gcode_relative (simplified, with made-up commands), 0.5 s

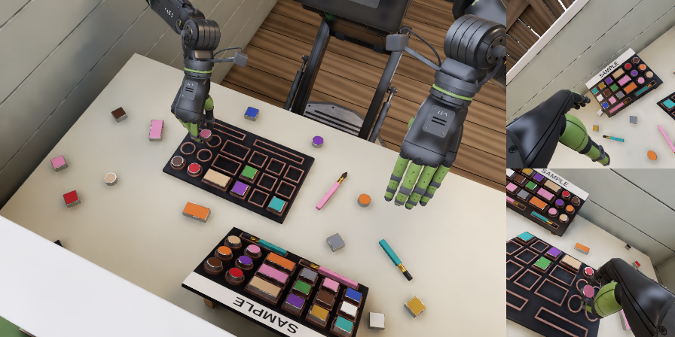R 480 -166 66, 1 19 -98, 100 1 1, 12, tips 15 29 124, 15 67 125, 6 45 63, -10 42 56, -22 42 51. L 529 262 293, 0 0 -100, -100 0 0, 96, tips 15 12 123, 21 -106 124, 4 -106 125, -13 -107 122, -28 -104 102. Base. Camera 1008 226 965, -47 -24 -85, -45 89 0

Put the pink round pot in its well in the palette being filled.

T1 G91 G1 X-12.6 Y6.3 Z-15.5 A0.6 B0.1 C0.4 S0.0
T1 M100 (ring) -0.9 0.7 -0.8
